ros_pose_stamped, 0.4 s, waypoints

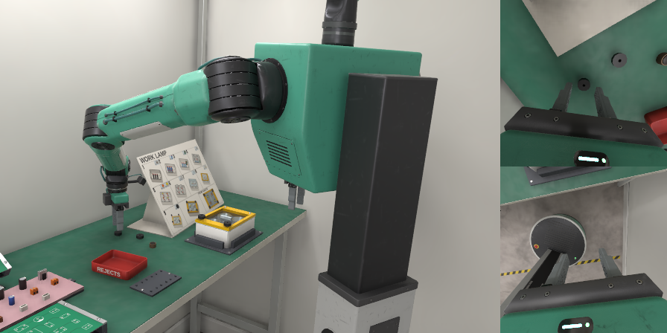R 345 -150 180, 0 0 -100, 50 -87 0, 56. L 716 316 41, 0 -1 -100, -100 0 0, 42. Base. Camera -737 696 635, 83 -51 -24, -51 -86 6
right_pose: {position: {x: 0.3445, y: -0.1499, z: 0.1803}, orientation: {x: 0.966, y: 0.259, z: -0.001, w: 0.001}}
right_gripper: {position: 0.0556}
left_pose: {position: {x: 0.7163, y: 0.3159, z: 0.0407}, orientation: {x: 0.706, y: -0.708, z: 0.001, w: 0.003}}
left_gripper: {position: 0.0423}
base: {forward: 0.0000, left: 0.0000, turn_left: 0.000}

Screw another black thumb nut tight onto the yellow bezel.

right_pose: {position: {x: 0.3447, y: -0.1498, z: 0.1804}, orientation: {x: 0.966, y: 0.259, z: -0.001, w: 0.001}}
left_pose: {position: {x: 0.7152, y: 0.3162, z: 0.0165}, orientation: {x: 0.706, y: -0.708, z: 0.001, w: 0.003}}
